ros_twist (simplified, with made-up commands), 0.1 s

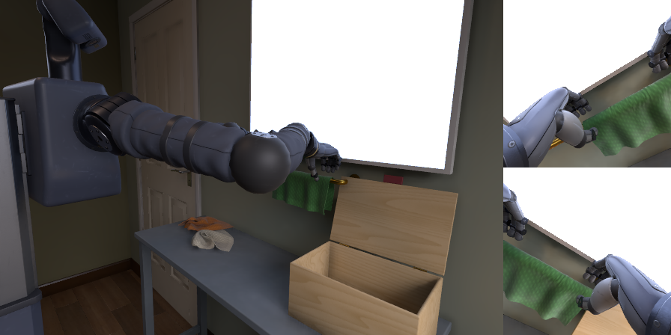R 601 -421 354, 49 7 -87, 87 -12 48, 35, tips 15 22 125, 21 72 126, 4 72 125, -13 72 122, -27 74 109. L 628 -240 354, 46 -21 -87, -87 12 -49, 35, tips 15 -22 124, 21 -72 125, 4 -72 125, -13 -72 122, -28 -74 109. Camera -224 -815 506, 77 62 -15, 63 -77 1

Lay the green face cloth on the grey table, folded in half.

right_twist: {linear: {x: 0.015, y: -0.004, z: -0.019}, angular: {x: 0.00, y: 0.00, z: 0.00}}
right_gripper: {position: 0.035}
right_thumb: {thumb_x: 0.000, thumb_y: 0.000, thumb_z: 0.000}
right_index: {index_x: 0.000, index_y: 0.000, index_z: 0.000}
right_middle: {middle_x: 0.000, middle_y: 0.000, middle_z: 0.000}
right_ring: {ring_x: 0.000, ring_y: 0.000, ring_z: 0.000}
right_little: {little_x: 0.000, little_y: 0.000, little_z: 0.000}
left_twist: {linear: {x: 0.014, y: 0.001, z: -0.020}, angular: {x: 0.00, y: 0.00, z: 0.00}}
left_gripper: {position: 0.035}
left_thumb: {thumb_x: 0.000, thumb_y: 0.000, thumb_z: 0.000}
left_index: {index_x: 0.000, index_y: 0.000, index_z: 0.000}
left_middle: {middle_x: 0.000, middle_y: 0.000, middle_z: 0.000}
left_ring: {ring_x: 0.000, ring_y: 0.000, ring_z: 0.000}
left_little: {little_x: 0.000, little_y: 0.000, little_z: 0.000}
